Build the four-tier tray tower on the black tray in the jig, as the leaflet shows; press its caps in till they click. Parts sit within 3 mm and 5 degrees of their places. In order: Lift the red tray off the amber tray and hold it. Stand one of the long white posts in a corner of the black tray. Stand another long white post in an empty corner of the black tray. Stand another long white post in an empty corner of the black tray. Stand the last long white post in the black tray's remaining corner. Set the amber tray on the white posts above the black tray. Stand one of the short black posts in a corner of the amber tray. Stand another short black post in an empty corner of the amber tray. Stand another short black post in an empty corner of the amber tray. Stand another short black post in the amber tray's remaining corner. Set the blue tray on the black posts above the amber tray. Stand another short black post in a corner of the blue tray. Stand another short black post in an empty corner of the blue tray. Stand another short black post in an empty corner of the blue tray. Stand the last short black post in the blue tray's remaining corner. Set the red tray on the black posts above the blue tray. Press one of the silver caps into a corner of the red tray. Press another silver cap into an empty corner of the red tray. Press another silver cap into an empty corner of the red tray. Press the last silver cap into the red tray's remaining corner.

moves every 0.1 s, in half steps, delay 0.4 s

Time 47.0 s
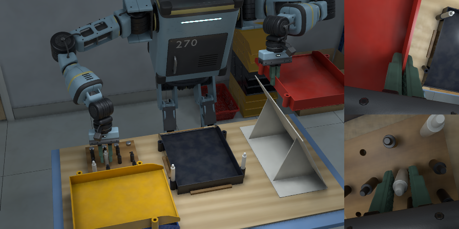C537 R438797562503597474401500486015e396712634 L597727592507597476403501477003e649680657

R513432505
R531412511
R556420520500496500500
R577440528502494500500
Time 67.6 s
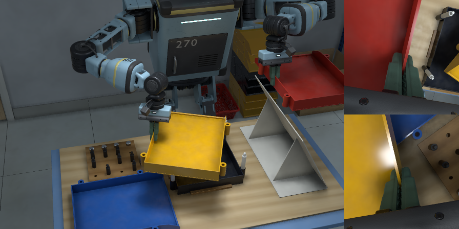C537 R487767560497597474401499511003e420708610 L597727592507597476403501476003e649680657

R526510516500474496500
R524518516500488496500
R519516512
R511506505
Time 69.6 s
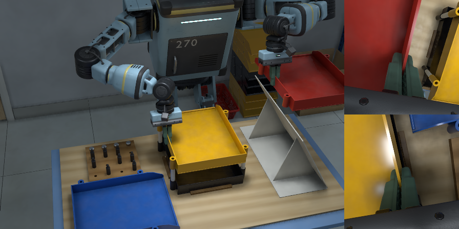C537 R498777566506597475402500478003e423713608 L597727592507597476403501477003e649680657

R500500500
hold
R500496500
R500482500e500484498
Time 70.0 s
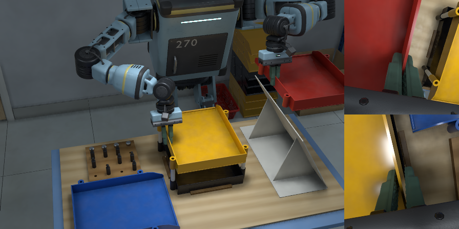C537 R498777566506597475402500478026e423713608 L597727592507597476403501476003e649680657

R498460500
R496432500
R488416501500500500503
R464436502500502500500
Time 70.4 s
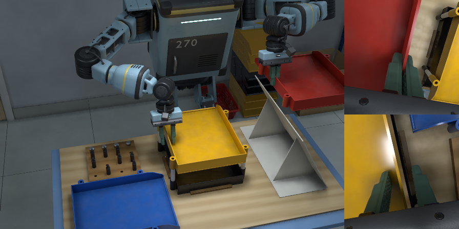C537 R498777566506597475402500478030e423713608 L597727592507597476403501476003e649680657

R440474504500504500500
R422518506500506502500
R416550504500506500500
R416566504500506500500
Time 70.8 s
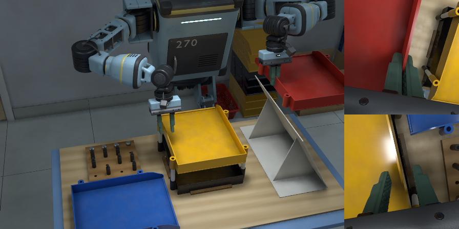C537 R496762566506596474402501478033e422707609 L597727592507597476403501477003e649680657

R420568506500506500500
R426572505500506500500
R434576503500506500500
R458564502
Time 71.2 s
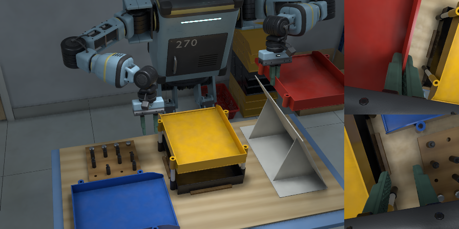C537 R477769567505597474401500483033e407709620 L597727592507597476403501477003e649680657

R480546502
R494524501
hold
hold
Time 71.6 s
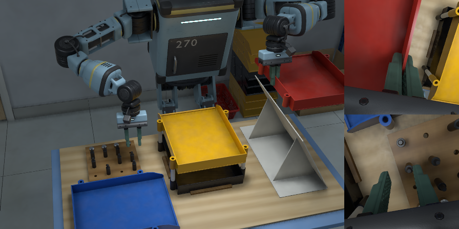C537 R463785568504597474401500486033e401713627 L597727592507597476403501477003e649680657

hold
R502520500e505500493
R502542500
R502546500
R500542500
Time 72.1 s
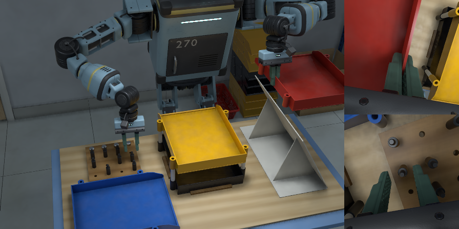C537 R463788568504597474401500486033e401714627 L597727592507597476403501476003e649680657

R500534500
R498528500
R500514500
hold
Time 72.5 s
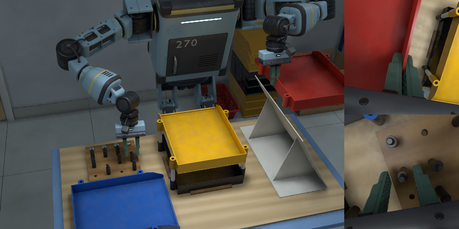C537 R463795568504597474401500486033e403715626 L597727592507597476403501476003e649680657

R500500500
R500500500500500500467
hold
hold
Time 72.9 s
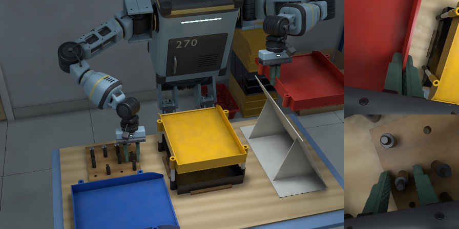C537 R463801568504597474401500486033e404718625 L597727592507597476403501477003e649680657

hold
R500496500
R500480500
R504458498
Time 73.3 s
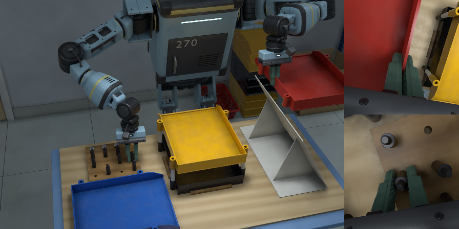C537 R463801568503597474401500486015e404718625 L597727592507597476403501477003e649680657

R520434484
R539418468
R554420454502496500500
R565428445502492502500e551476449
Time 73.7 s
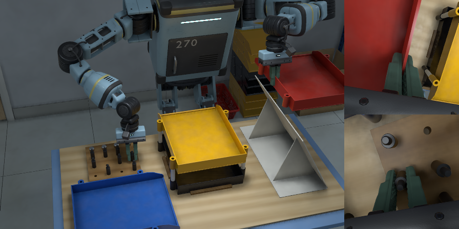C537 R463798568503597474401500486015e403716626 L597727592507597476403501477003e649680657

R570434441500490502500
R572438438498490500500
R572444440498492498500
R574444438500492500500
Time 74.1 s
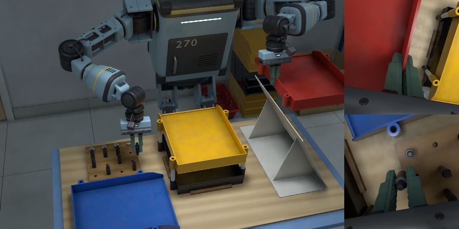C537 R472781560504597475401500484015e411712617 L597727592507597476403501476003e649680657

R574448438500492500500
R570454441498492500500
R552476457
R532494475
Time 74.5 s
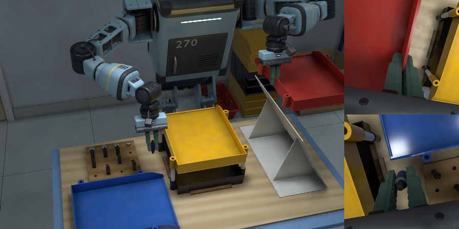C537 R486770548506597475402500478015e421709609 L597727592507597476403501476003e649680657

R511502489
R502502496
R500500500
hold
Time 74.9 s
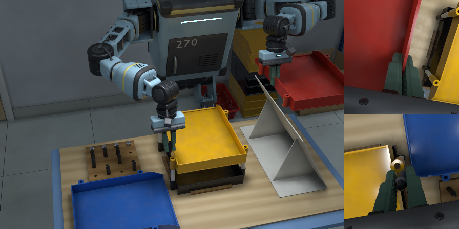C537 R501761536507597476404500473015e438706601 L597727592507597476403501476003e649680657

hold
R498508500
R498516502502498500500
R500520502
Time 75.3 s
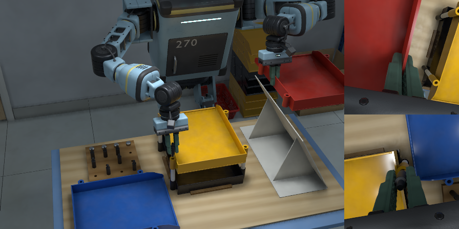C537 R503761535507597475404500473015e441706600 L597727592507597476403501477003e649680657

R502518500
R500520500
R500518500
R500510500
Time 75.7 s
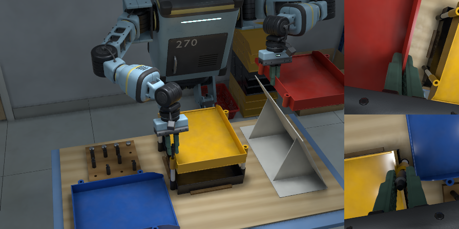C537 R502763535507597476404500473015e441707600 L597727592507597476403501476003e649680657

hold
hold
R498502500500500500517
hold
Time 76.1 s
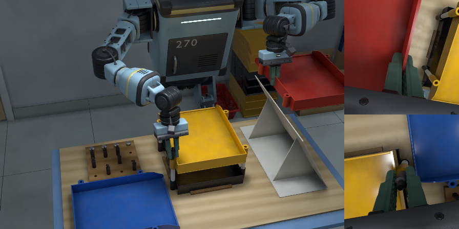C537 R503767535507597476404500472015e441709600 L597727592507597476403501476003e649680657

R500500500
hold
R500490500
R500474500
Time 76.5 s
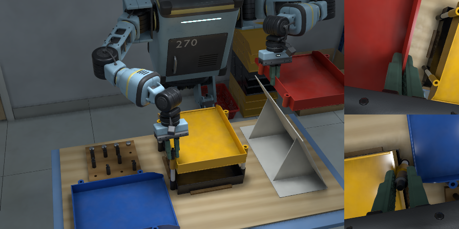C537 R503767535507597476404500472025e441709600 L597727592507597476403501476003e649680657

R496448502
R492422505
R477426514500502500500
R454460527500504500500
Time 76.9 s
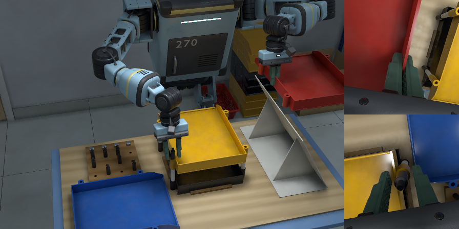C537 R503766535507597476404500472032e441708600 L597727592507597476403501476003e649680657

R437504534500506500500
R429540537500508500500
R432562539502510500500e433518535
R436572539502508500500
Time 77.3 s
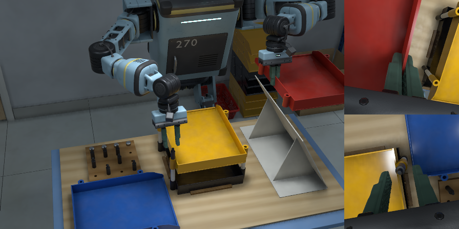C537 R500752536507597475404500473032e438702601 L597727592507597476403501477003e649680657

R439576536500508500500
R439580534500508500500
R441578532500508500500
R443578532500506500500
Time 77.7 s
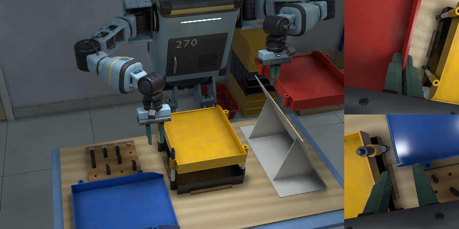C537 R486759544506597475402500479032e423705608 L597727592507597476403501477003e649680657

R454568527500504500500
R472552517
R487532507
R494514503
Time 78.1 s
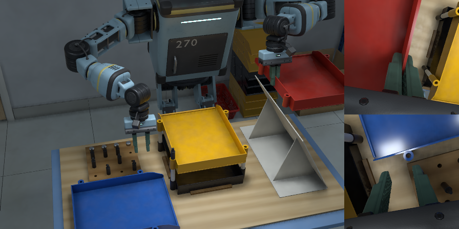C537 R471778553504597475401500485032e410712618 L597727592507597476403501477003e649680657

hold
hold
hold
R500520500
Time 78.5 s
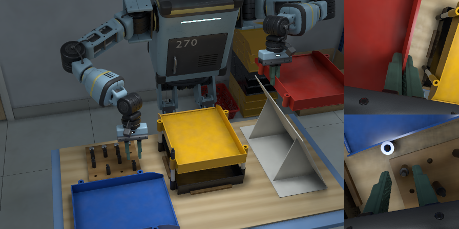C537 R466788556504597474401500486032e408714620 L597727592507597476403501476003e649680657

R500540502
R500548502
R500542500
R500534500500502500500
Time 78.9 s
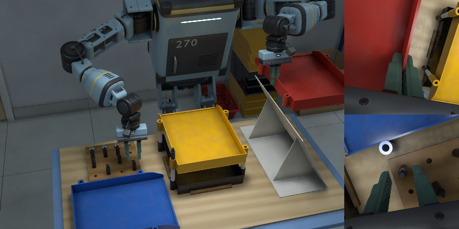C537 R466788556504597474401500486032e408714620 L597727592507597476403501476003e649680657

R500526500
R500516500
hold
hold
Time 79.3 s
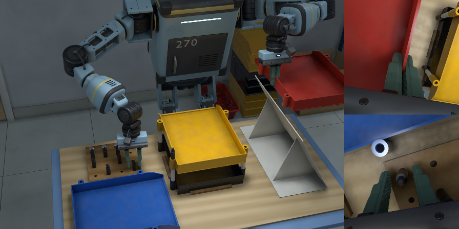C537 R466798556503597475401500486032e410718619 L597727592507597476403501476003e649680657

R500500502500500500468
hold
hold
hold
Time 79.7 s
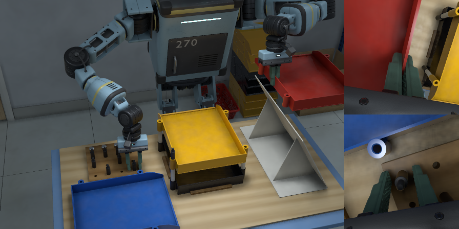C537 R466801556503597475401500487032e410720619 L597727592507597476403501477003e649680657

R500496500e500490498
R500478498
R500456498
R504428500
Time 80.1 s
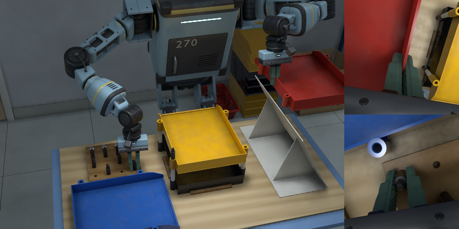C537 R466801556503597475401500487015e410720619 L597727592507597476403501477003e649680657

R512404501
R524394500
R538400498500498500500
R558410496500494500500
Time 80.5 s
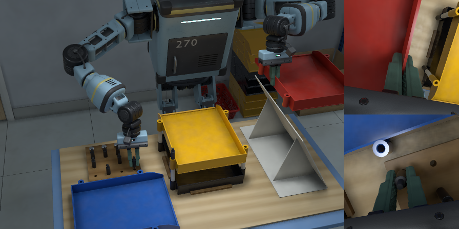C537 R466792556504597474401500487015e409715619 L597727592507597476403501477003e649680657

R574422497502490502500
R590438495500486502500e554474456
R600456496500482500500e564478453
R606474495500482500500
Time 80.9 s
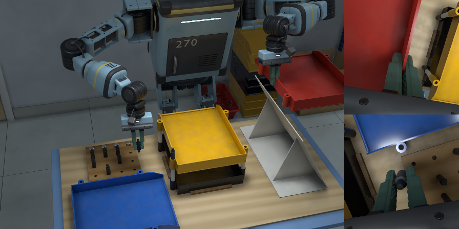C537 R472772555504597474401500486015e409710618 L597727592507597476403501476003e649680657

R610486495500484500500
R612492493500486498500
R612496493500486498500
R610498495498486500500
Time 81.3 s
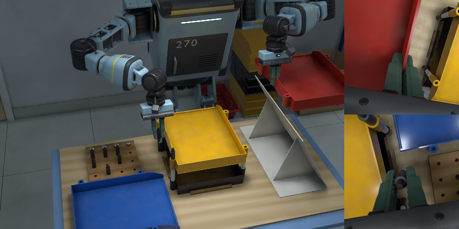C537 R493760554506597475403500475015e421705609 L597727592507597476403501476003e649680657

R610496495498484500500
R612496495500484498500
R612496495500486498500
R612498495498484500500
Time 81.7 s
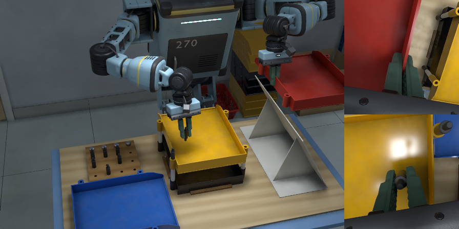C537 R517758553509597477407500464015e440705600 L597727592507597476403501476003e649680657

R610500495498482500500
R610502495500482498500
R604506494500486498500
R578512494498492500500
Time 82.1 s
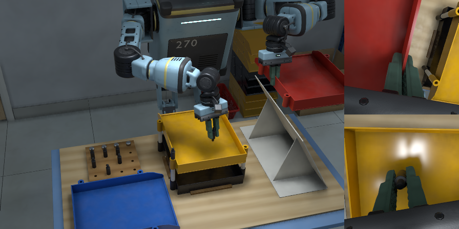C537 R542758552512597478412500453015e462705596 L597727592507597476403501476003e649680657

R546516497
R518512498
hold
hold
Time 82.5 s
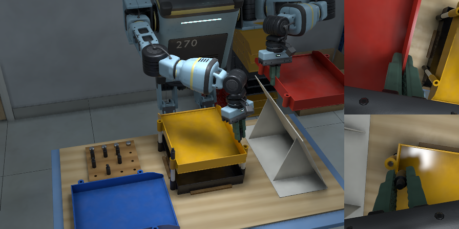C537 R567759551514597480418500443015e491706600 L597727592507597476403501476003e649680657

hold
R500510500
R500518500
R500520500
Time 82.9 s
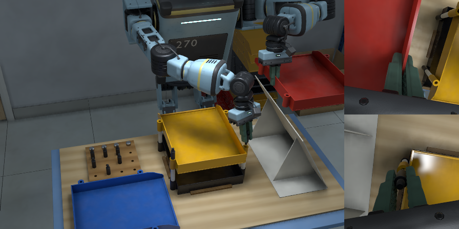C537 R569761551515597479418500443015e494706601 L597727592507597476403501477003e649680657

R500518500
R500520500
R500520500
hold
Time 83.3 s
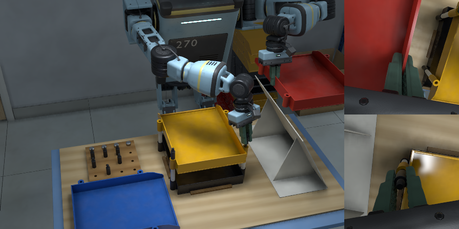C537 R569763551514597479418500443015e494708602 L597727592507597476403501476003e649680657

hold
R500504500
hold
hold
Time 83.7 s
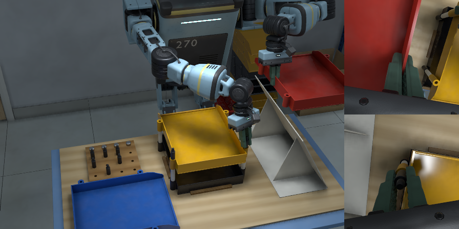C537 R569767551515597479418500443015e495710602 L597727592507597476403501476003e649680657

R500504500500500500517
hold
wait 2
R500494500
R500478500
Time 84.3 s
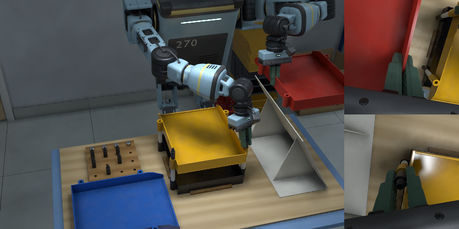C537 R569767551515597479418500443022e494710602 L597727592507597476403501476003e649680657

R498456500
R494426503
R486404503
R465402508
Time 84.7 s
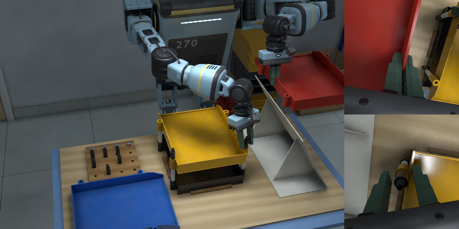C537 R569766551515597479418500443032e494709602 L597727592507597476403501477003e649680657

R441416514502502500500
R415450519502510500500
R398482522500516500500
R392510523500516500500
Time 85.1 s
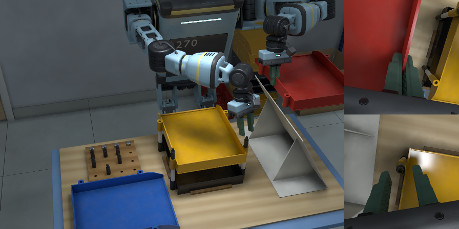C537 R567750551515597479418500443032e492702601 L597727592507597476403501477003e649680657

R392526523502514500500
R394540523502512502500
R396544523502512502500
R398546524502512500500
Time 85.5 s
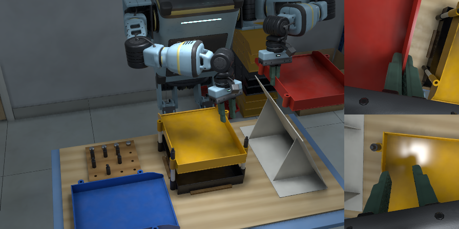C537 R545741556513596477413500451032e466696597 L597727592507597476403501477003e649680657

R398544524502512500500
R398544522500510502500
R400542522500510500500e411512539
R400542524502512500500
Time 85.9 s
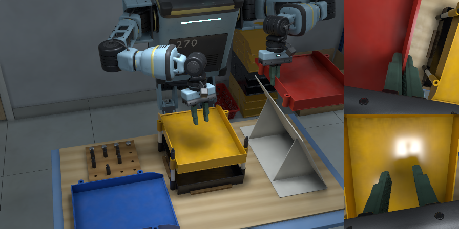C537 R525748560511597477409500458032e449700598 L597727592507597476403501477003e649680657

R398542524502512500500
R398544522500512502500
R400542522500512500500
R400542522500512500500
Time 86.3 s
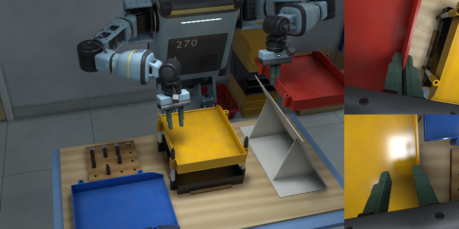C537 R503757565509596475406500466032e428704605 L597727592507597476403501477003e649680657

R400544522500512500500
R402544522500512500500
R402548522500514502500
R408554521500512502500
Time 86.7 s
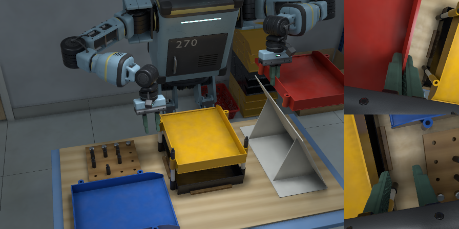C537 R481767570507597475403501474032e410708617 L597727592507597476403501477003e649680657

R415558519500508500500
R439552512
R469542507
R490524503
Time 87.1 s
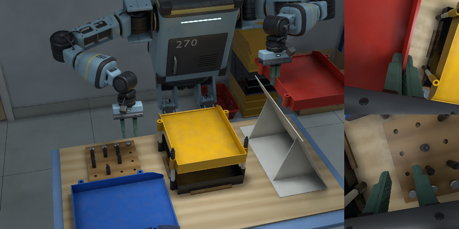C537 R459777575504597474401500484032e397709633 L597727592507597476403501477003e649680657

hold
hold
hold
hold
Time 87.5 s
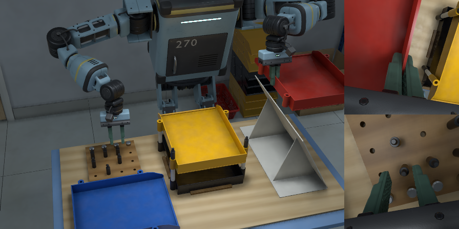C537 R448788577504597474401500486032e391710641 L597727592507597476403501476003e649680657

R498520500
R498540500
R500546500
R500540500
R500534500e509506487
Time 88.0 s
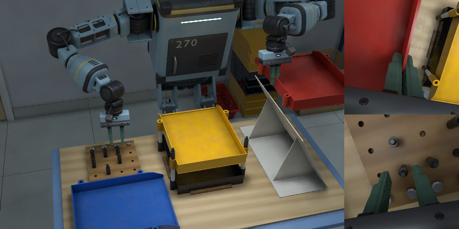C537 R448788577504597474401500486032e391710641 L597727592507597476403501476003e649680657

R500528500e507502489
R500514500
hold
R500500500502500500500
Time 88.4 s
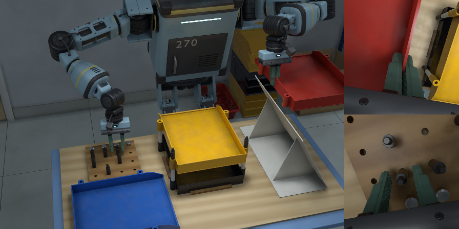C537 R448799577503597474401500486032e393713639 L597727592507597476403501477003e649680657

R498500500502502500468
R500500500
hold
hold
